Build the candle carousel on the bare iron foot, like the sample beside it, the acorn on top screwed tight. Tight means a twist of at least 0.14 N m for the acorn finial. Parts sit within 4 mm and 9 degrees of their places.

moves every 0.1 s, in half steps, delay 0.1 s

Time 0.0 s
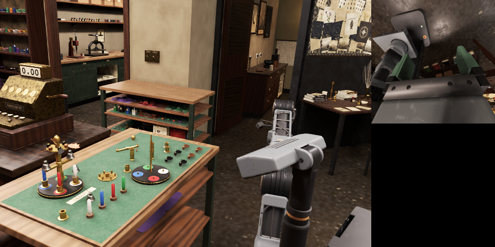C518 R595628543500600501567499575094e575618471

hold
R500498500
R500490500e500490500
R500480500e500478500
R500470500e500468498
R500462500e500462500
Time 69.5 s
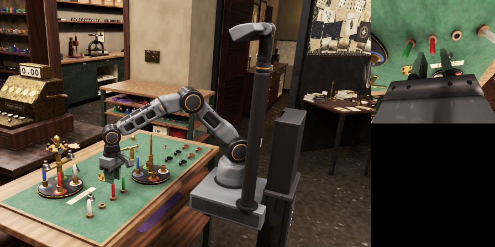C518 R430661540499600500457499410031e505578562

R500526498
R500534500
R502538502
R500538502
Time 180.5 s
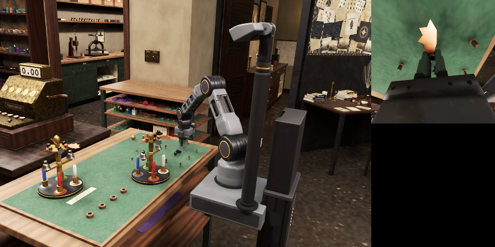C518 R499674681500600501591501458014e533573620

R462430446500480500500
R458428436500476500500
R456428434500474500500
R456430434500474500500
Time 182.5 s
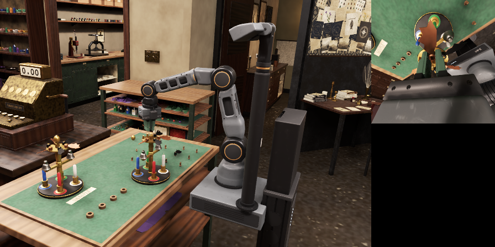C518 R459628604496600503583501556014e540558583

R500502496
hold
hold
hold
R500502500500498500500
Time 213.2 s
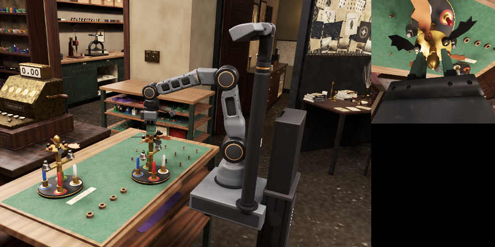C518 R462628597499600500501500400034e543557581

R500498500500430500500
R502500500500398500500
R502500500500390500500
R500500502500390500500
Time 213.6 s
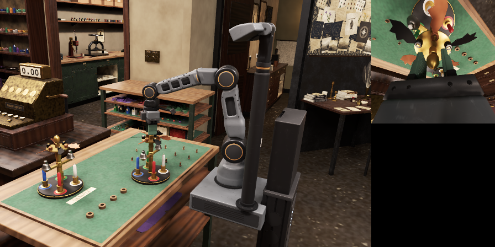C518 R463628597499600500553500415034e543557581

R500500502500388500500
R500500500500388500500
R500500500500388500500
R500500500500390500500
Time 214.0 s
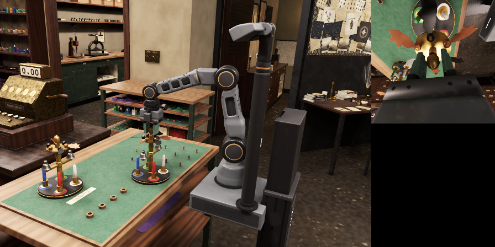C518 R463628597499600500599501483034e543557581

R500500502500390500500
R500500502500388500500
R498500500500388500500
R498500500500390500500
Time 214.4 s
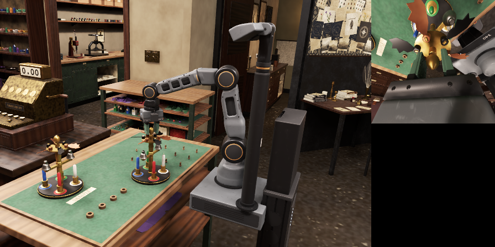C518 R463628597499600500578501562034e543557581

R500500500500390500500
R500500500500388500500
R500500500500388500500
R498500500500388500500
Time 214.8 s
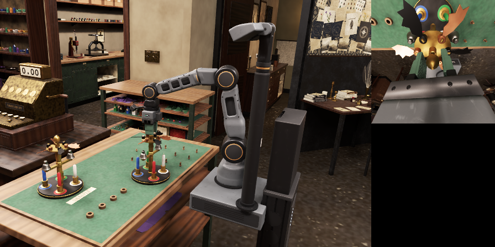C518 R462628597499600500507500600034e543557581

R500500500500388500500
R500500500500390500500
R500500500500390500500
R500500500500390500500
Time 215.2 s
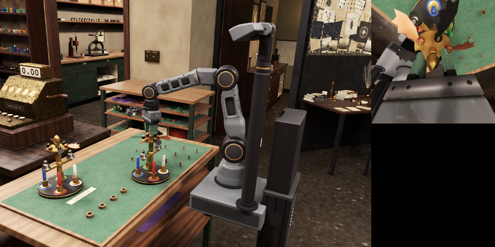C518 R462628597499600500430500572034e543557581

R500500500500388500500
R500500498500388500500
R500500498500388500500
R500500500500390500500
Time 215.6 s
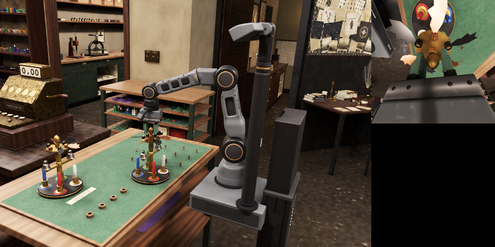C518 R462628597500600500400500496034e543557581

R500500500500390500500
R500500500500388502500
R500500500500388502500
R502498500500414500466
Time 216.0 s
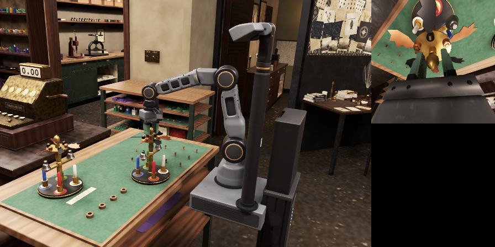C518 R462628597499600500436499423034e543557581

R502500500500458500500
R500500500
hold
hold
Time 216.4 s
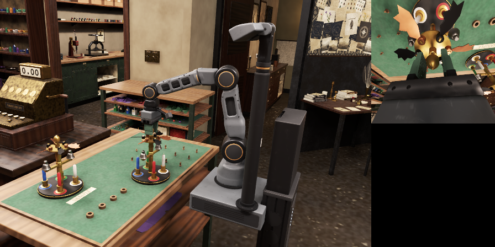C518 R462628597499600500461500408028e543557581

hold
hold
hold
R500500500500526500500
R498500500500570500500
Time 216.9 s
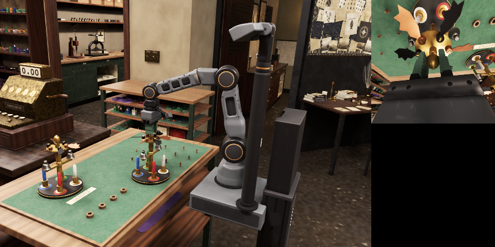C518 R463628597499600500459500409026e543557581

R498500500500600500500
R498500500500610500500
R498500500500612500500
R498500500500612500500
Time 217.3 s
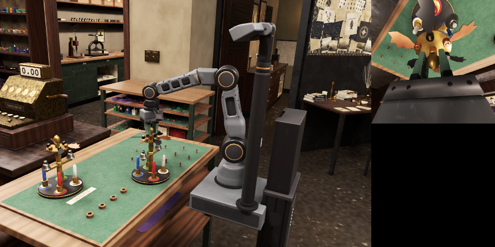C518 R463628597499600500408499460026e543557581

R498500500500610500500
R498500502500612500500
R498500502500612500500
R498500502500612500500
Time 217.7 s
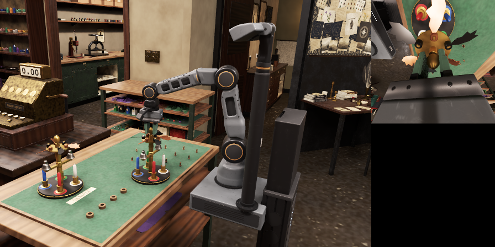C518 R463628597499600500409499542026e543557581

R498500502500610500500
R498500502500610500500
R498500502500612500500
R498500502500612500500
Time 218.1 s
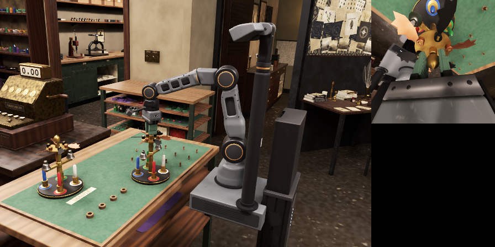C518 R463628597500600500469500595026e543557581

R500500502500612500500
R500500502500612500500
R500500502500612500500
R500502502500612500500
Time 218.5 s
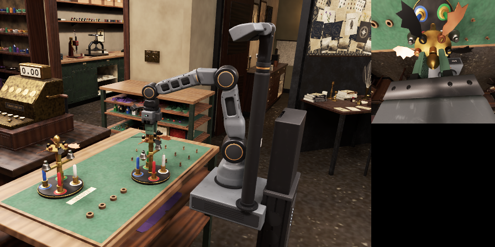C518 R463628597500600500551500586026e543557581

R500502502500612500500
R500502502500612500500
R500502502500612500500
R502502502500610500500
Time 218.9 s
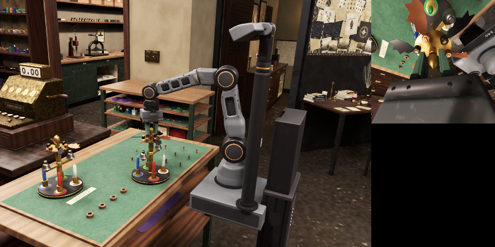C518 R463628597499600500598501520026e543557581

R502502500500612500500
R500502500500612500500
R500502500500612500500
R500502500500612500500
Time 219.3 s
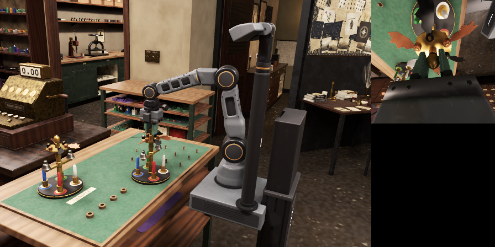C518 R463628597499600500580501441026e543557581

R500502500500612500500
R500502500500610500500
R500502500500586500500
R500502500500542500500
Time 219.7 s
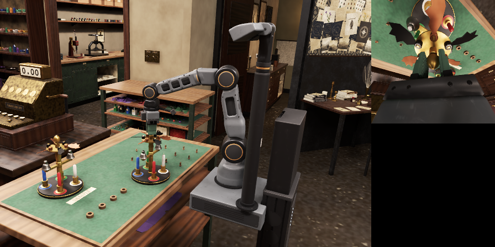C518 R463628597499600500512500401026e543557581

hold
hold
R500502500500500500510
R500502500500500500509
hold
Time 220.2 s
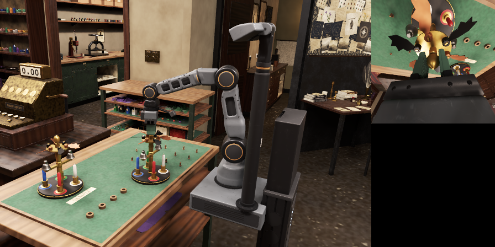C518 R463628597499600500501500400026e543557581

hold
R500498500500492500500
R500498500500452500500
R500500500500410500500
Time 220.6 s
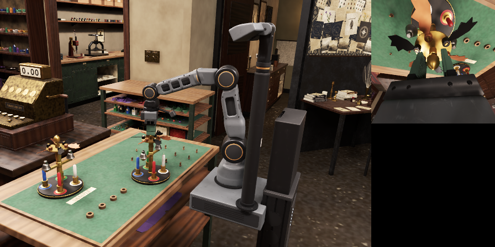C518 R463628597499600500508500400035e543557581

R500500500500392500500
R500500500500390500500
R500500502500390500500
R502500502500390500500
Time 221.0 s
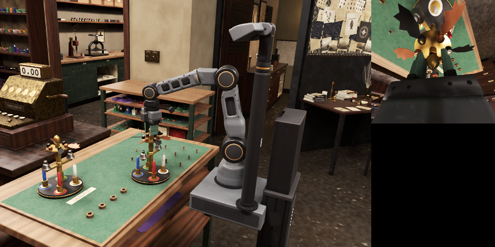C518 R463628597499600500577501436035e543557581

R500500502500388500500
R500500500500388500500
R500500500500388500500
R500500500500390500500
